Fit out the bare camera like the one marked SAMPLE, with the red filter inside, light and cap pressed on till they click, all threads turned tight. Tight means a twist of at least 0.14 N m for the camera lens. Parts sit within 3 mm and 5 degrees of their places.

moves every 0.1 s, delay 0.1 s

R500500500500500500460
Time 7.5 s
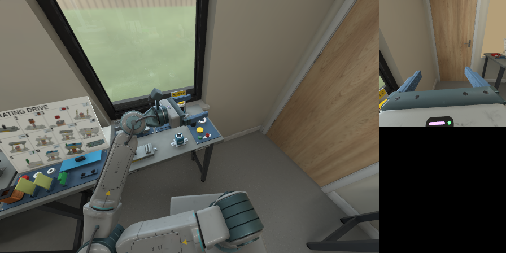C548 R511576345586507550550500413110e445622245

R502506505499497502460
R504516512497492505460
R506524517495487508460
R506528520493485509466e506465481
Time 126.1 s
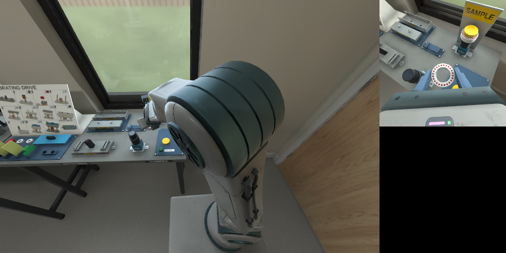C548 R447622362461578550579500562057e511527273

R455481474500492500500e479507474
R464493479500494500500
R477503486500496500500
R489504494
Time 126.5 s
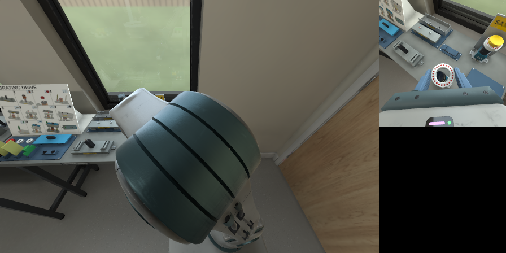C548 R430617352457578546573500568057e503529263

hold
hold
R500508499
R500516498
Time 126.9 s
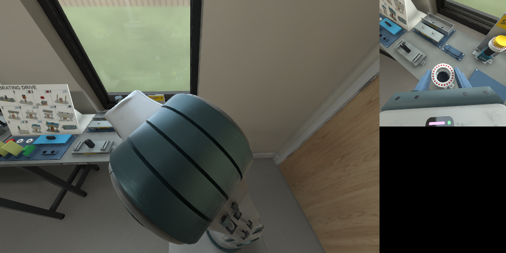C548 R429617351456578546572500569057e502530263

R500520499
R500518500
R500518500
R500518500
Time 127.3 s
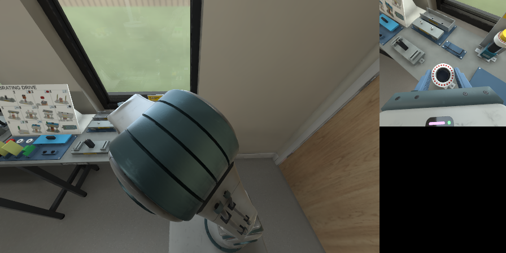C548 R428625351456578545572500569057e500531266

R500516500
R501513500
R501509499
hold
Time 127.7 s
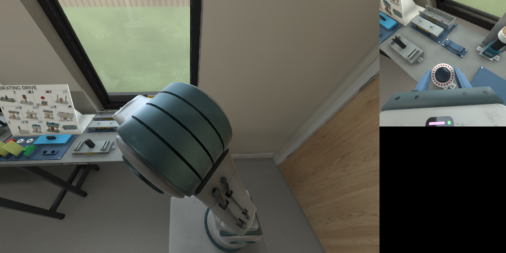C548 R428630351455577546572500569057e499531270

hold
R500510500
R500511500
hold
hold
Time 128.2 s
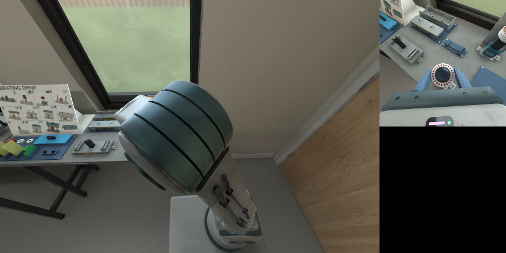C548 R428630351455576546572500569057e499531271

hold
R500503500
R500498500
R501497500
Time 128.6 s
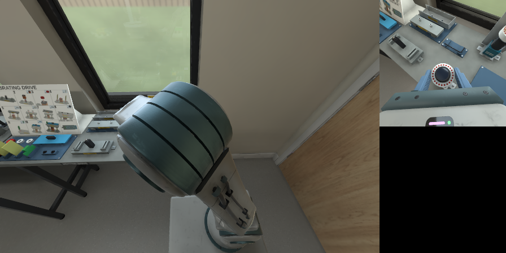C548 R428630351456577546572500569057e500531270

hold
R501497500
hold
R501497500500500501511
hold
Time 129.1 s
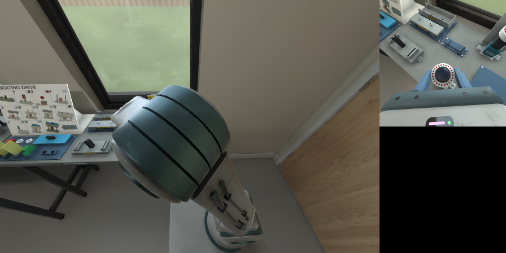C548 R429630351457578545572500569057e499531269

hold
hold
R500498499
R503485500
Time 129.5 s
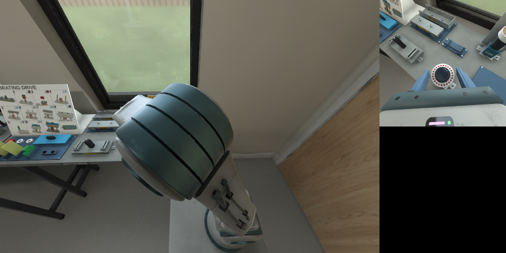C548 R429629351456577546572500569068e500531269

R505473500
R504477499e501499481
Re490504483
R499500500500500499500e484508485
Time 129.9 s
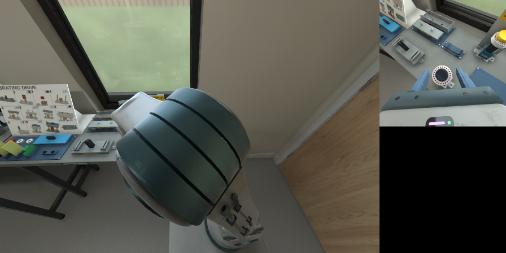C548 R430621351456577545572501569068e501530264

Re483509485
Re482510483
R500501500e479512482
Re477515481
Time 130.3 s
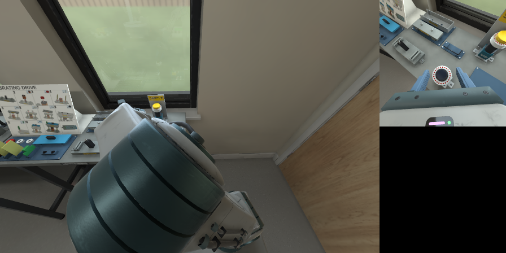C548 R430621351456578545572500569068e495533257

R501501500500500500487e476517480
R517499502500502500500e492507487
R539499506500503500500e514492498
R555504509500505500500
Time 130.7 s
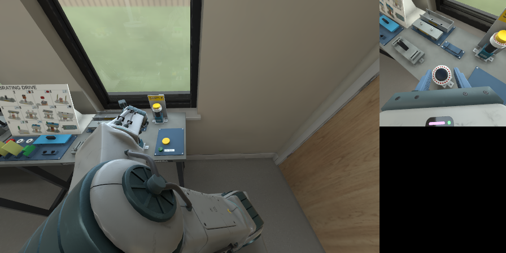C548 R432621351457578546573500569055e488539250

R558513509499505500500
R554523507499505499500
R552530507500504499500e528485530
R541538506500504499500e506496527
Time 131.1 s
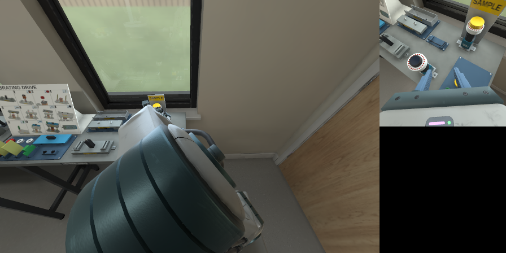C548 R454626355460578548577500564055e500531257

R530544504e475511520
R518544503500502499500
R509538502
R503526501
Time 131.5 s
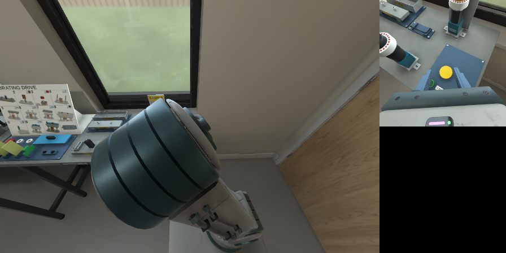C548 R468642356462578550580500560055e493534265

R501512500
hold
R500499500
hold
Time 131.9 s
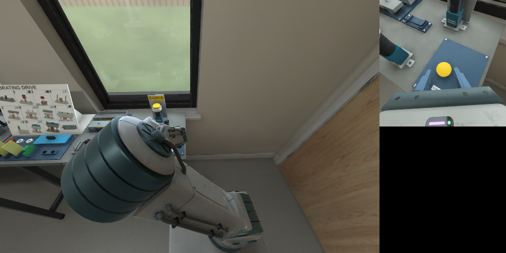C548 R469649357463578550580500560055e484540266

hold
R499503504
R498507507
R496511509
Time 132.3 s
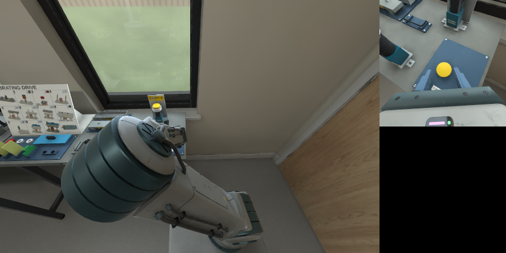C548 R468649357463578550580500560055e483540267

R495512508
R496510507
R497507505
R499504502
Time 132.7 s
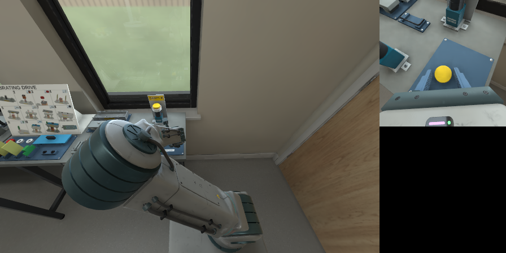C548 R467654361463578550580500560055e477545270

hold
hold
R500499500500500500460
R500499500500500500460
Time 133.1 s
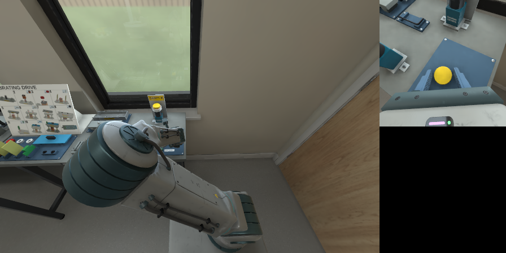C548 R466655361463578550580500560055e476547271

R500500500500500500460
R500500500500500500490
R500500500500500500490
R500500500500500500490
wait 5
R501483500
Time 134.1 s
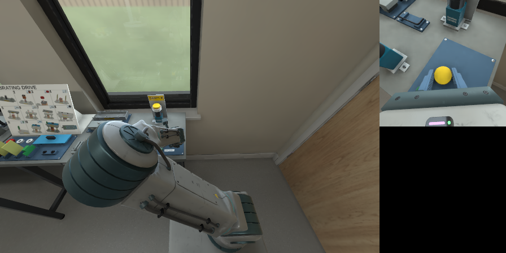C548 R466655361463578550580500560044e476547271

R500466500e538470491
R497451498e559460489
R491447496500499500500e569460490
R481447495500498500500e559471488
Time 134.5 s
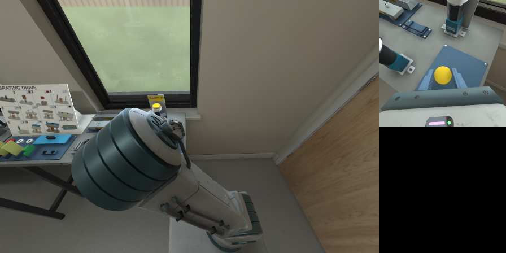C548 R465644361463578550580500560044e489536268

R470452493500497501500e526488479
R457463489500496500500
R449472485500495499500
R446479485500495500500
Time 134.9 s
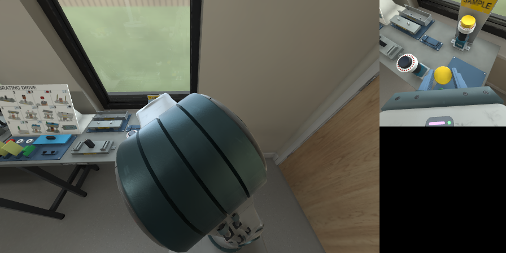C548 R454624358460578548577500564044e502530260

R447485485500495501500
R457496488500496501500
R469505491500497500500
R484507496
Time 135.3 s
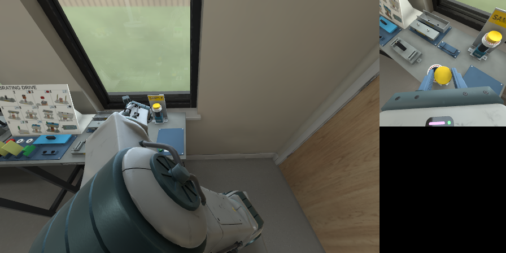C548 R433618352458578545573500568044e491536252

hold
hold
hold
R499505501
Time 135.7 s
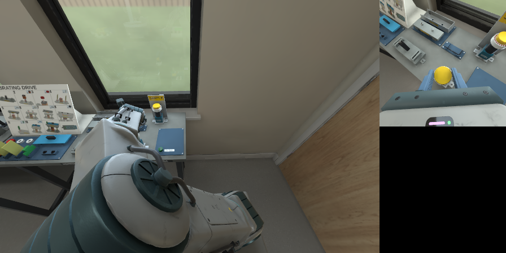C548 R429620350457578545572500569044e488538251

R498510502
R498513502
R499513501
R500512500
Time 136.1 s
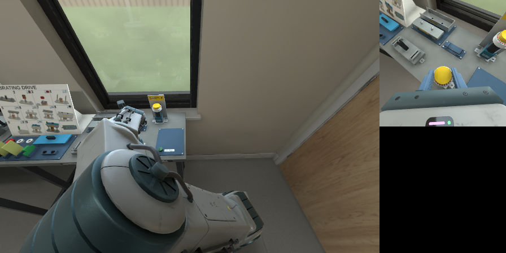C548 R429623351457578545572500569044e487538253

R501512500
R501508500
hold
hold
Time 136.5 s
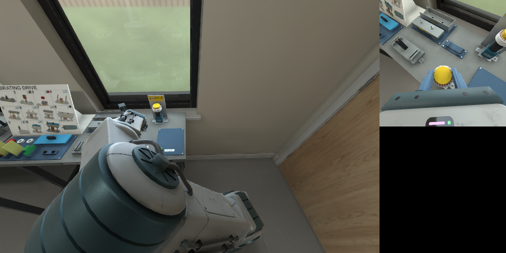C548 R428626351456577545572500569044e487538255

R501502500
R501498500
R501497500
hold
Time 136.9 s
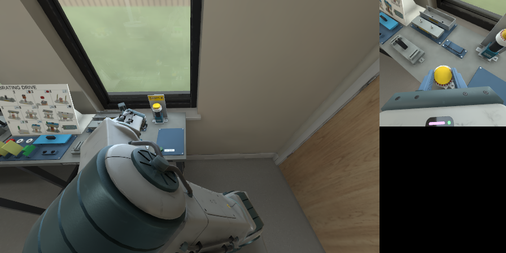C548 R428626351457578545572500569044e488538254

hold
R501496500501500500517
hold
hold
hold
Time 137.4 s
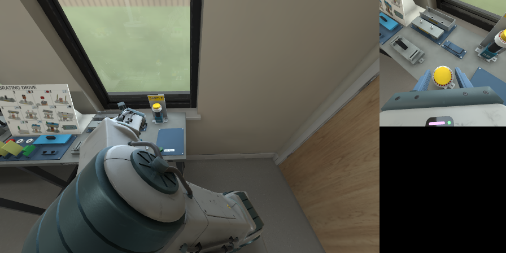C548 R428625351457578545572500569061e487538254

R501499500
R502489500
R506478501500499500500
R517473504500495500500
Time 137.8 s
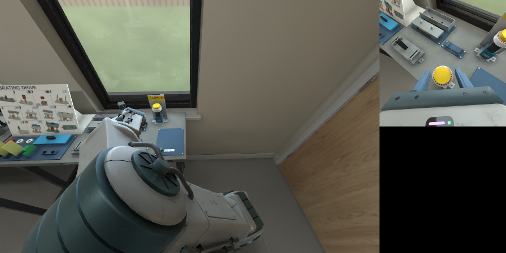C548 R429623351457578545572500569061e488538253

R530473507500491500500
R539476510500489500500e543478517
R539480509500489500500
R532486507500491500500
